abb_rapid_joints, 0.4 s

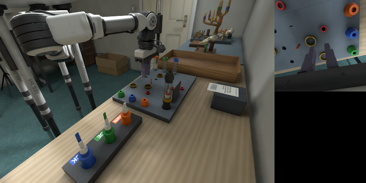R joints 37 108 -83 113 -70 90 -103, 644 167 121, -1 -1 -100, 0 -100 1, 21. Torso joints 542. Camera 947 -325 387, -50 68 -54, 82 57 -4
MoveAbsJ [36.7,108.4,-83.1,112.9,-70.0,89.6,-102.5], vmax, fine, tool0;
g_MoveTo 21.3;
Set_torso [541.6];

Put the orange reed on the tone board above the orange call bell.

MoveAbsJ [25.0,107.1,-88.4,110.7,-73.6,85.7,-94.1], vmax, fine, tool0;
